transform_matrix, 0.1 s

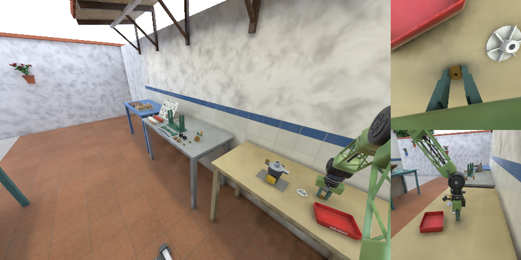R 915 -90 3, 0 0 -100, 10 99 0, 25. Base. Camera 16 247 741, 74 51 -43, 57 -82 0
matrix: -0.995 0.101 -0.003 0.915 0.101 0.995 -0.002 -0.090 0.003 -0.003 -1.000 0.003; gripper: 0.025
base: 0.000 0.000 0.000

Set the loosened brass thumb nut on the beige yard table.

matrix: -0.995 0.101 -0.002 0.915 0.101 0.995 -0.002 -0.090 0.002 -0.003 -1.000 0.002; gripper: 0.038
